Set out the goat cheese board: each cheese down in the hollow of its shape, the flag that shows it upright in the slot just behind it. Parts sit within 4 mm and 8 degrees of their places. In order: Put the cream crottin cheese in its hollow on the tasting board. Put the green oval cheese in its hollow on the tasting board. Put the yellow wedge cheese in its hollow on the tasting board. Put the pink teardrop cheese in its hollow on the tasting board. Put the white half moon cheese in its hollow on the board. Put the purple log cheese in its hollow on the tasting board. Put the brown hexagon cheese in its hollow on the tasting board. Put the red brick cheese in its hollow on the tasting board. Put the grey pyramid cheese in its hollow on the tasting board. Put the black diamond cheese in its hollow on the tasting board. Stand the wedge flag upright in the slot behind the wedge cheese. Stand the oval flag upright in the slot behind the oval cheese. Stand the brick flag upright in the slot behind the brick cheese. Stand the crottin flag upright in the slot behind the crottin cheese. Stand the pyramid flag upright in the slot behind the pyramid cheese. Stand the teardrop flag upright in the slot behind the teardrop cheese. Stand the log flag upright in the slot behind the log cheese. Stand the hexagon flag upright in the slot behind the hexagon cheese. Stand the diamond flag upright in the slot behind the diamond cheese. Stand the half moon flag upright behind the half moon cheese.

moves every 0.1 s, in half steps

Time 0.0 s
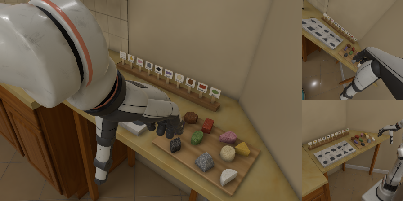C536 R491591330501600500559499581136t521485675i530648677m506649678r482650673l460647646e373528311

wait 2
Ri501500500m501500500r500485502l500497502
Ri503500500m502500500r501441491l502469509
Rm503500500r502416458l509424494
Ri503501500r503427424l511413455
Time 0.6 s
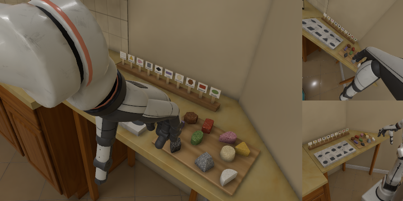C536 R491591330501600500559499581136t521485675i532648677m508649678r483591662l463611655e373528311

Rr501466432l506443432
Rr501493463l502483450
Rl501500480
Rr501500498l501502494
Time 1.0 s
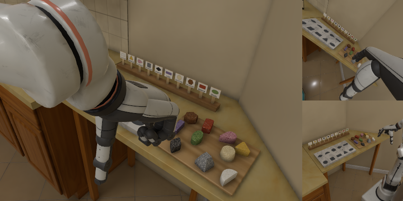C536 R491591330501600500559499581136t521484675i534648677m509649678r485557595l469554590e373528311

B502496500
Rl500501496 B509487500
R502500500 B518475500
B525464500
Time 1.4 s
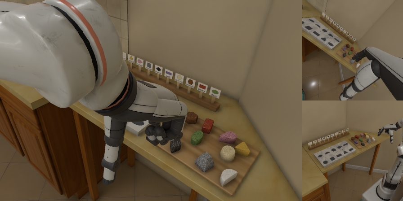C536 R497591330502600500559499581136t521484675i534648677m509649678r486557594l469555585e380528311

B529456500
B531453500
B531453500
B528459500
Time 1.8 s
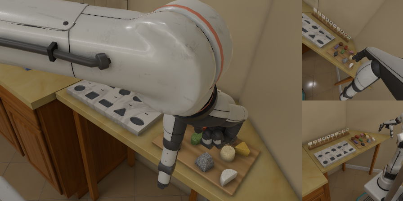C536 R522591329501600500559499581136t521484675i534648677m509649678r486557594l469555585e404528310

B522468500
B515478500
B506491500
hold
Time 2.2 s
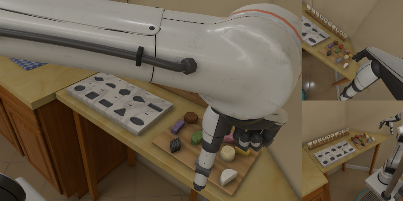C536 R535591328500600500559500581136t521484675i534648677m509649678r486557594l469555585e417528310

hold
hold
hold
hold
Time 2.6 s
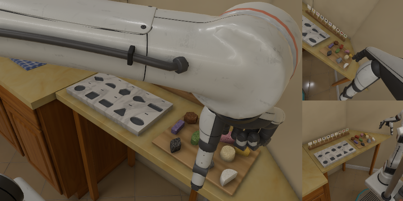C536 R534591328501600500559499581136t521484675i534648677m509649678r486557594l469555585e416528310

hold
hold
R501504504500498500500t500505501i500495501m500495500
R504508509500496500500t500510502i500489501m500489500
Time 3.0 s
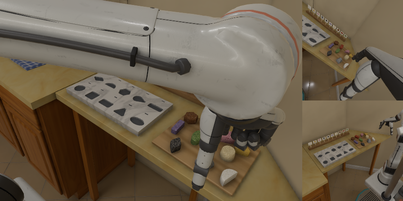C536 R534592329501600500558499582136t521487676i534643679m509647678r486557594l469555585e417528310

R510514516500494500500t500511501i500489500m500488500
R514516521500492500500t500513500m500488500
R517522527500490500500t500510500i500494499m500488500
R518528530500488500500t500511500i500489500m500488500
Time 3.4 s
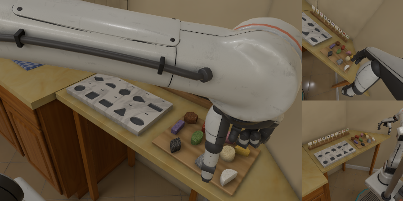C536 R538596334500600500552500585108t522502677i534633678m509630678r486557594l469555585e421528309

R521532534500486500500t500512500i500488500m500488500
R522532536501484498500t500511500i500489500m500488500
R522532538501484498500t500510500i500489500m500488500
R522530536502486500500t500510500i500488500m500488500
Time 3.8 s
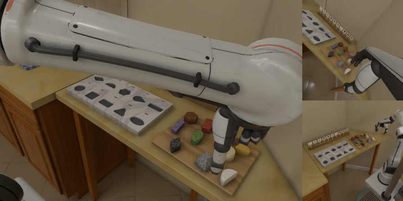C536 R543603342500600500542500591080t522515677i534617678m509615678r486557594l469555585e430529309

R524530535502486500500t500509500i500488500m500488500
R524532535502486500500t500509500i500489500m500495500
R522532536500486498500t500509500i500495500m500495500
R522532536500486498500t500499500i500499500m500499500
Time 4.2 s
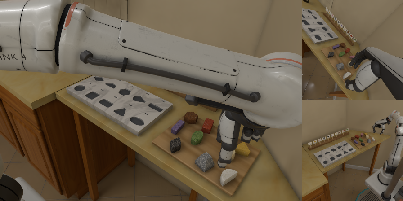C536 R548611350500600499531501595058t522526677i534606678m509606678r486557594l469555585e440530310

R522532536502486500500t500508499i500495499m500492499r500501498l501501498
R522532536502486500500t500501500i500498500m500498500r500500499l501500500
R521530534501486498500t500507499i500497499m500497499r500500499l501500499
R522530536501486498500t499500500i500501500m500502500r500500501l500500501
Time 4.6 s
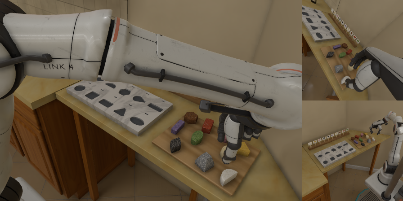C536 R554618358500600500520500598052t522530676i534603677m509602677r486557593l470555584e450534313

R522530536502486500500i500501500
R522532536500484500500t500499501
R521532534500486500500t500499500
R521532534502486500500
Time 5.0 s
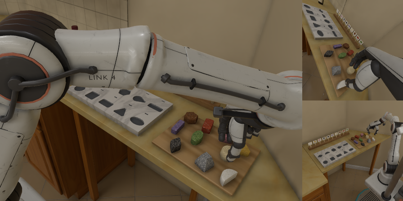C536 R559625366500600499509501600053t521529677i534604678m509603677r486557594l469556585e461539316

R522530536501486498500
R522530536501486498500
R521530534502486500500
R520528530502486500500
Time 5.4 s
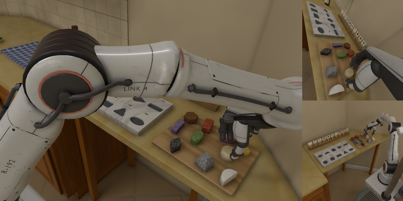C536 R564632374500600500498500600054t521529676i534604678m509604677r486557594l469556585e471545320

R517524525500490498500
R512518522500492498500
R506512517502494500500
R505508511502496500500
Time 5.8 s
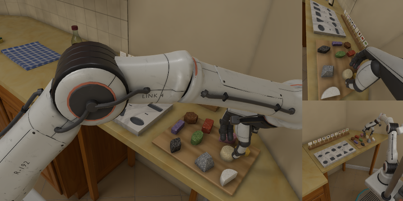C536 R567636378500600500492500600054t521529676i534604678m509604677r486557594l469556585e477551323

hold
hold
hold
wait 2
R496496499
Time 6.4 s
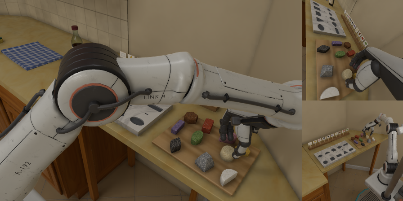C536 R568637378500600500491500600054t521529676i534604678m509604677r486557594l469556585e478551323

hold
hold
hold
R496512501
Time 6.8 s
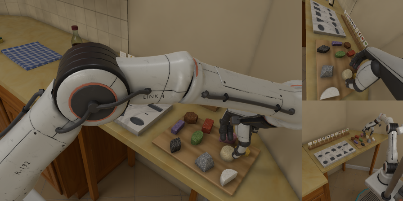C536 R567637378500600500491500600054t521529676i534604678m509604677r486557594l469556585e477551323

R496528501
R496534501500502500500
R498528499t500502500i500498500m500498500
R498520499t500505500i500496500m500496500
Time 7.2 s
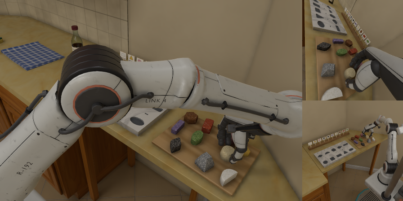C536 R567644379500600500492500600052t521529676i534603678m509603677r486557594l469556585e478552323

R498512499
Rt500504500i500496500m500496500
Rt500503500i500496500m500496500
R498498499t500503500i500496500m500496500
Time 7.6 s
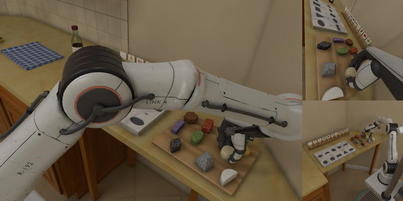C536 R567645379500600500492500600042t521534676i534598678m508598677r486557594l469556585e479552323

Rt500503500i500496500m500496500
Rt500499500i500496500m500501500
Rt500501500i500501500m501500500
R498496499t500505499i500499499m500498499r500500498l501500498
R498484499t501509498i499498499m500496499r500500496l501500496
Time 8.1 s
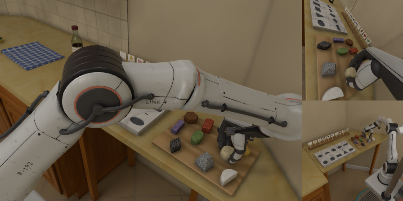C536 R567645379500600500492500600041t521535677i534597678m509597678r486557594l470556585e479552323

R494468501r500500496l501501496
R475454515500504500500i499497500r500500496l501501496
R450450529500508500500t500506499r500500496l501501496
R427464544500512498500m500496499r500500496
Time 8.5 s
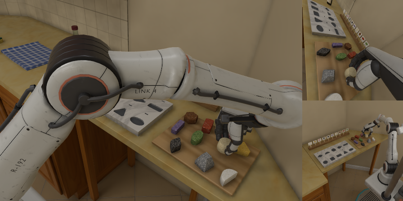C536 R562637382500600500495500600039t522536676i533596678m509597678r486557588l470557579e472547323

R413482554500512500500i500496499r500501496l500501497
R407494557500512500500r500501496l500501497
R407496557500512500500
R407496555500512500500r500501496l500501497
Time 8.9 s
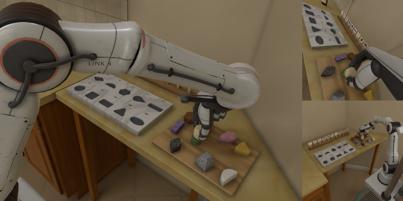C536 R543635394501600500505500600039t521536676i534596678m509596678r486558584l470558576e456537324

R409496555502512500500
R407496557502512500500
R409496555500512502500r499502498l500501498
R409498555500512502500
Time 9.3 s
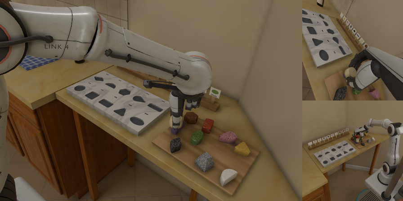C536 R523635407500600500515500599039t521536676i534596678m509596678r486559581l469559573e442532323

R409498556502512500500
R409496556502512500500
R409496555502512500500
R409498555500512500500
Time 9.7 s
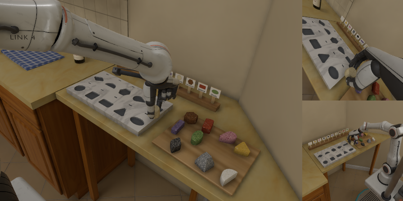C536 R502635420501600500525500597039t521536676i534596678m509596678r486560580l469560572e431529321

R411498554500512502500
R409498556502512501500
R409496556502514500500
R409498555502514500500
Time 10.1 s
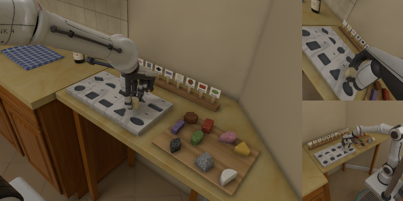C536 R482635433501600499534500594039t521536676i534596678m509596678r486560580l469560572e426529320

R411498554502512501500
R411496556500512502500
R409496556500514502500
R409498556502514501500
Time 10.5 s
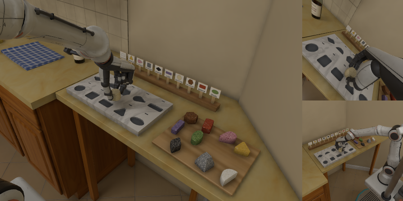C536 R463635445501600499543500590039t521536676i534596678m509596678r486560580l469560572e424529324

R409500556502512501500
R411500554502512501500
R411498554502512501500
R413498554502512501500
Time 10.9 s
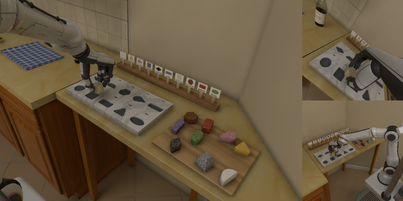C536 R442635458500600500552500586039t521536676i534596678m509596678r486560580l469560572e421531332

R413500554500512502500
R416504553500512500500
R423510547502512500500
R446520530502508501500
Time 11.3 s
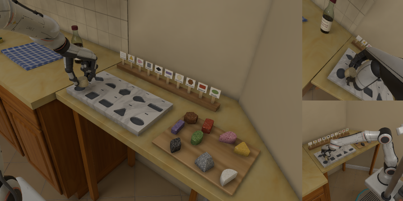C536 R424636470501600500560499580039t521536676i534596678m509596678r486560580l469560572e416535344

R473524515500504502500
R493514504
hold
R501496496
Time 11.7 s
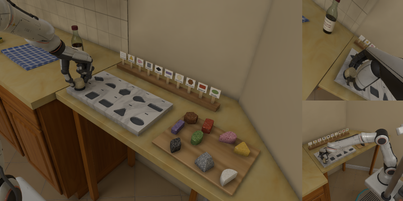C536 R420640473500600500562500579039t521536676i534596678m509596678r486560580l469560572e415537348

hold
hold
hold
R503498497
hold
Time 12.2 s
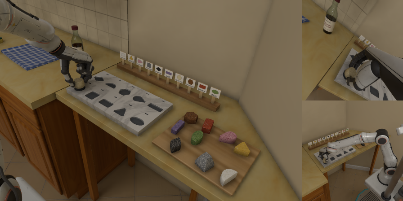C536 R420640472500600500561500579039t521536676i534596678m509596678r486560580l469560572e415537348

hold
hold
R501504496
R499512496501498498500t500505499i500498499m500497499r500501500
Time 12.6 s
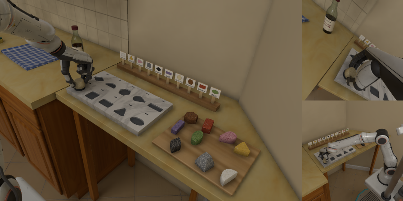C536 R420641472500600500561500579039t521536676i534596678m509596678r486560580l469560572e415537348

R499514496t500502500i500499500m500499500
R499512496t500499500i500501500m500501500r500499500
R501508498t500499500i500501500m500502500r500499500
Rt500498500i500502500m500502500
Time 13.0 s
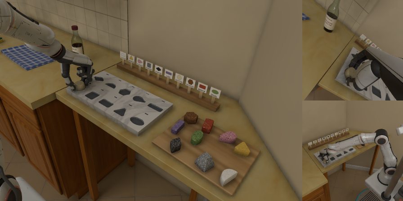C536 R420644472501600501561499579042t521534676i534597678m509598678r486559580l469560572e414537349

Rt500498500i500503500m500503500
R500498498t500495500i500506500m500505500r500500502l500499502
Rt500496500r500497504
Rr500498509l501497507
